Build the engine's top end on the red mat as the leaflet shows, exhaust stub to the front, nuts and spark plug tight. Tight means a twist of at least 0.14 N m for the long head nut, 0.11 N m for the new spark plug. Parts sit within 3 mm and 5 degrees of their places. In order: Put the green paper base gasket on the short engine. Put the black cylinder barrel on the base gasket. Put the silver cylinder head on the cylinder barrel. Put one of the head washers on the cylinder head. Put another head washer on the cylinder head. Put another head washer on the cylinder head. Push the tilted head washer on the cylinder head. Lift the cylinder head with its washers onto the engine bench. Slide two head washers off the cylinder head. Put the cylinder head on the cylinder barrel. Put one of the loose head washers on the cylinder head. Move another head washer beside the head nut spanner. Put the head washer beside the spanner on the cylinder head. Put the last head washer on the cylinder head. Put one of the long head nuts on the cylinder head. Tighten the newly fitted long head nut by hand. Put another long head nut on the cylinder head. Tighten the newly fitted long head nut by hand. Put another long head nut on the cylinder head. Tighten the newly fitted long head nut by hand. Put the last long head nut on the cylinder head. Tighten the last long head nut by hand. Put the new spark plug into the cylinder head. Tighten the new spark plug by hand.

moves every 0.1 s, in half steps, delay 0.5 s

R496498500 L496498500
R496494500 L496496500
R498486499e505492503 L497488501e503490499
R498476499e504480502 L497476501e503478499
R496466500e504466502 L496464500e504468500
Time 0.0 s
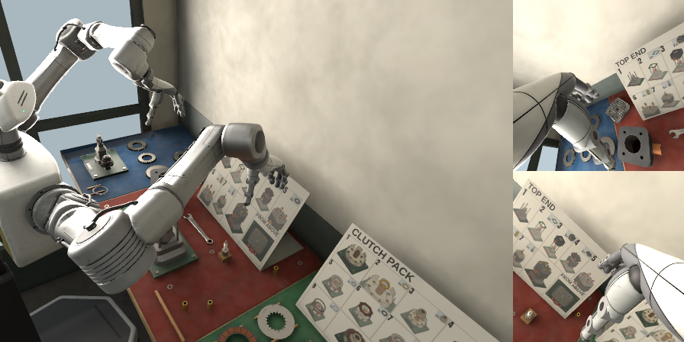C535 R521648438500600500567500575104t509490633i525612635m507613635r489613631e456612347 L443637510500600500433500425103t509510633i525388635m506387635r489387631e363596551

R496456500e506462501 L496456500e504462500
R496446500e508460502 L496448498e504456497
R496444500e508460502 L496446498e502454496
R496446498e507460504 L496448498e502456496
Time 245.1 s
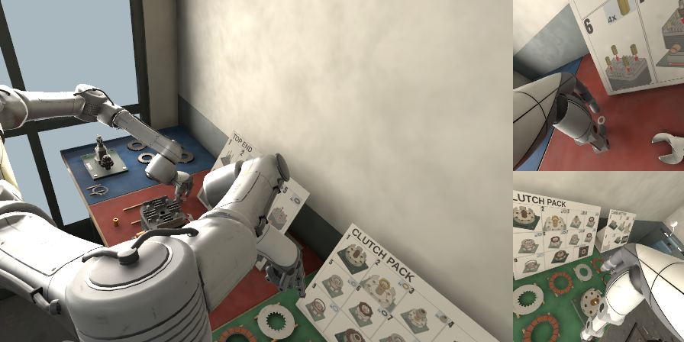C535 R528646364500600500592500460073t509490633i516612634m507547581r489543571e485568293 L457725512501600503460503408012t516470622i518429624m507453581r489457571e374640525

L499502502
Li499499500
hold
Lt500499500
hold
Lt500498500i500501500
Lt501495500i501505500
hold
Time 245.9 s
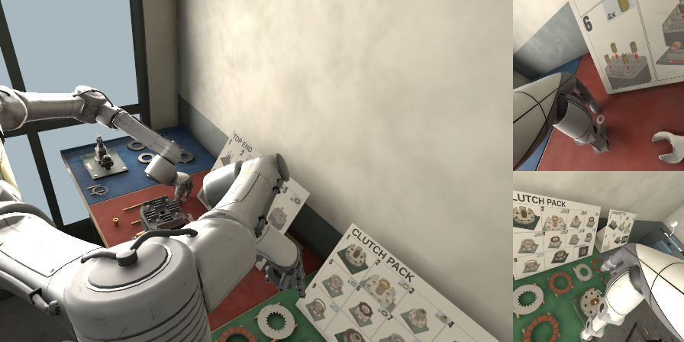C535 R527646364500600500592500460073t509490633i516612634m507547581r489543571e485569293 L457725512501600503460503408012t516470622i518429623m507453581r489457571e374641525

Lt501496500
Lt501496500i500504500
L496500498t501496500i500504500
Lt500496500i500504500
Lt501496501i501504501
Lt501496501i501504501
Lt500499499i500501499m500500499
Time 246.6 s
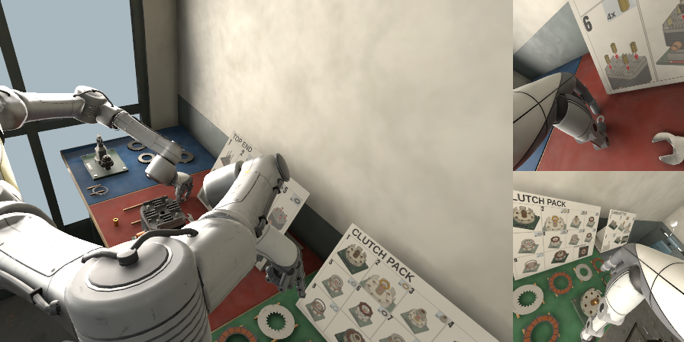C535 R527646364500600500592500460073t509490633i516612634m507547581r489543571e485569293 L457725513501600503460503408005t517465622i519433623m507453581r489457571e374641525

Lt500496497i500504497m500500497r500500497
Lm500500496
Lt501494498i501506498r500500497
L498498499m500500497r500500497
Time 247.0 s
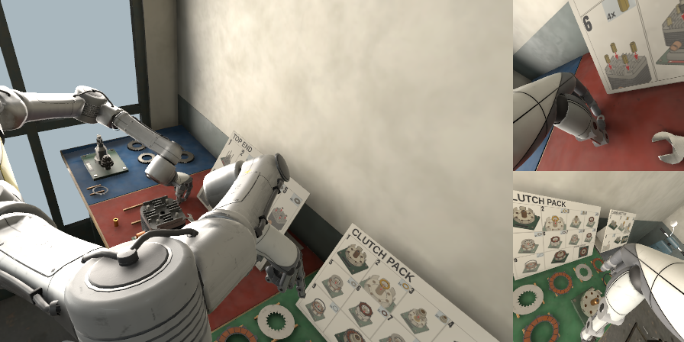C535 R527646364500600500592500460073t509490633i516612634m507547581r489543571e485569293 L457725512501600503460503408000t518461623i519437624m507453581r489457571e374641525

L498494499m500500497r500500497
L497488501m500500497r500500497
L497484501t500496499i500504498m500500497r500499497
L497480501m500499498
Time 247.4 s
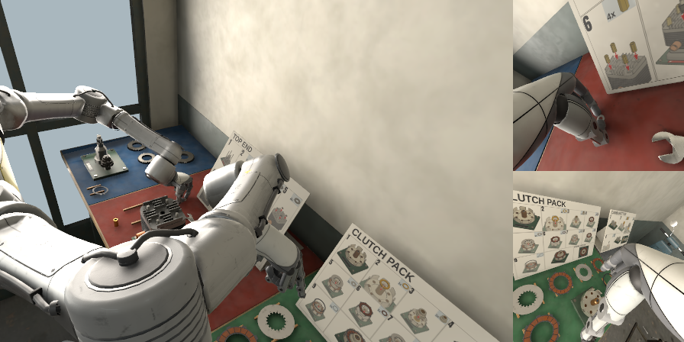C535 R528646364500600500592500460073t509490633i516612634m507547581r489543571e485569293 L457725512501600503460503408000t518462622i519437623m507453577r489457569e374641525

L498478499r500499500
L498478499
L498482499m500500501
L497488501
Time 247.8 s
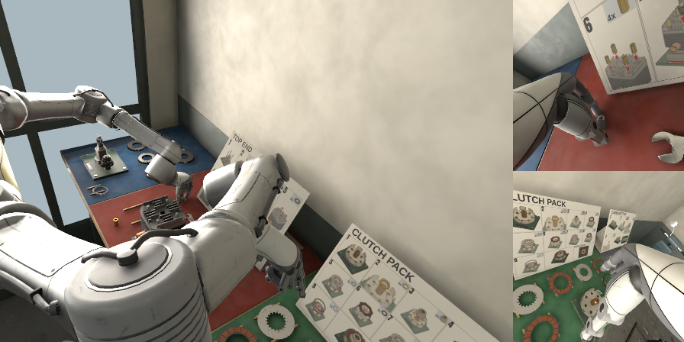C535 R528646364500600500592500460073t509490633i516612634m507547581r489543571e485569293 L457724513501600503460503408000t518461622i519437624m507453574r489456565e374640526

hold
hold
hold
L498484487
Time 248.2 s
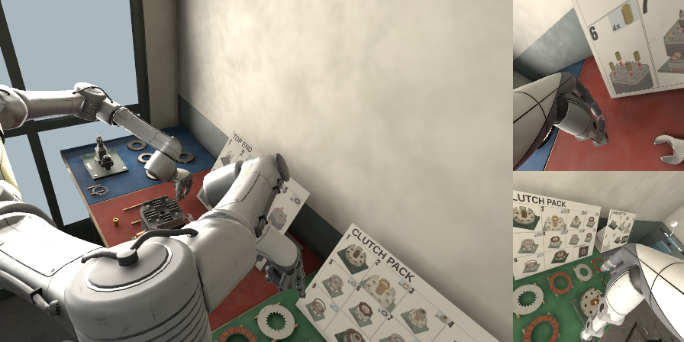C535 R527646364500600500592500460073t509490633i516612634m507547581r489543571e485569293 L457721512501600503460503408000t518461622i519437624m507452572r489455564e374638526

L495468475
L494448461
L493438449
L496430444
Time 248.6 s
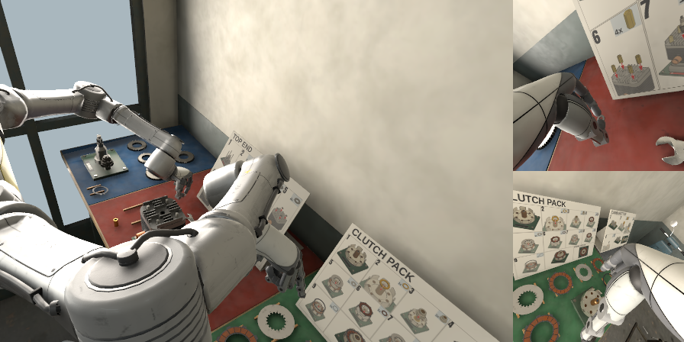C535 R527646364500600500592500460073t509490633i516612634m507547581r489543571e485569293 L457719512501600503460503408000t518461622i519437624m507453573r489455565e373637527

L494430443499500502500
L493430444t501495498i501505498
L494430443m500500499r500500499
L494428443t501494498m500500498e540458492
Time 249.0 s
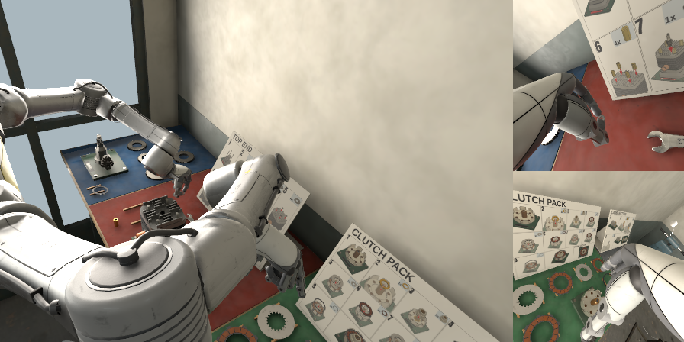C535 R527646364500600500592500460073t509490633i516612634m507547581r489543571e485569293 L456712506502600503460503408000t518461622i519437624m507453573r489455565e374635527

L494428443r500499498e551434488
L494428443m500499498e555418486
L495430441i501506497e555416481
Re503494506 L494434438t500496499r500500499e558412471
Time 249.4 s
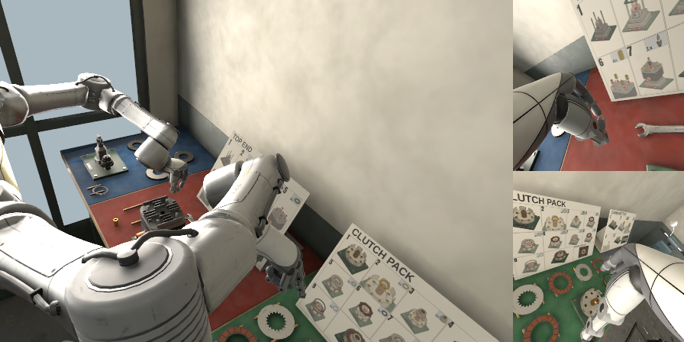C535 R528646364500600500592500460073t509490633i516612634m507547581r489543571e485569293 L455697495502600503460503408000t518461622i519437624m507453573r489455565e379629527

L491444435t500498500i500502500e559412465
Re503506504 L490468427t499502501i499498502m499501510r501502509e563434456
L495488450t500499501i500501502e544464467
L497500480t500498501i500503501
